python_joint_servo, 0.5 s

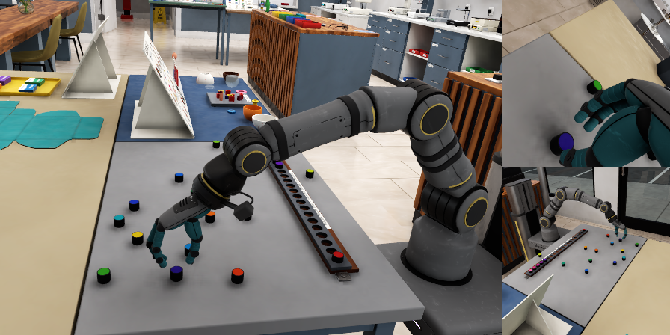R joints -14 31 -11 77 -4 36 15, 634 58 841, 0 0 -100, 99 -11 0, 30, tips 12 18 105, 20 60 105, 5 61 105. Torso joints 362. Base. Camera 700 678 1280, -26 -88 -40, -97 25 7
arm.servo_j([-0.247, 0.547, -0.183, 1.335, -0.067, 0.631, 0.269])
arm.gripper.move(0.030)
arm.move_thumb(0.012, 0.018, 0.105)
arm.move_index(0.020, 0.060, 0.105)
arm.move_middle(0.005, 0.061, 0.105)
torso.move(0.362)
base.move(0.000, 0.000, 0.000)

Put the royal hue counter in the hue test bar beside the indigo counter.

arm.servo_j([-0.249, 0.558, -0.185, 1.359, -0.069, 0.598, 0.274])
arm.move_thumb(0.012, 0.017, 0.105)
